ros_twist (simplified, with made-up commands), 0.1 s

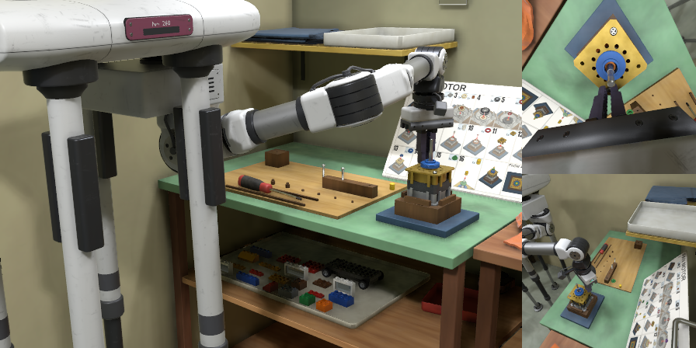R 696 -299 919, 1 1 -100, -85 53 0, 8. Base. Camera -696 -983 1309, 73 62 -27, 64 -77 -2

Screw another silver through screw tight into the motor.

twist: {linear: {x: 0.000, y: 0.000, z: 0.000}, angular: {x: -0.01, y: 0.04, z: -1.99}}
gripper: {position: 0.000}
cmd_vel: {linear: {x: 0.000, y: 0.000}, angular: {z: 0.00}}
